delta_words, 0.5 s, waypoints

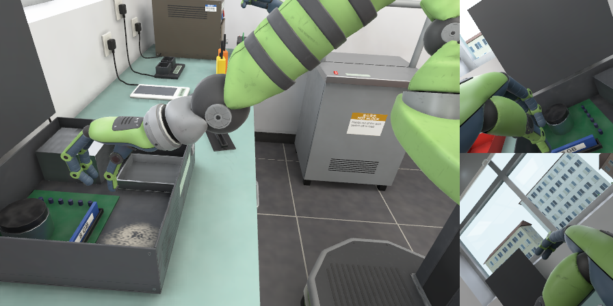R 109 139 949, -49 4 -87, -83 -35 44, 118, tips 15 -28 141, 23 110 144, 6 110 144. L -193 325 408, -41 91 9, 91 41 2, 22, tips 15 -22 147, 23 -58 142, 6 -60 143. Camera 500, 3 54 84, 100 -5 0

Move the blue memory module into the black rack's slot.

R near 1 tipaway 0 L left 52 down 57 away 13 tipnear 5 tipleft 1 open 5t500502500i500496502m500498501
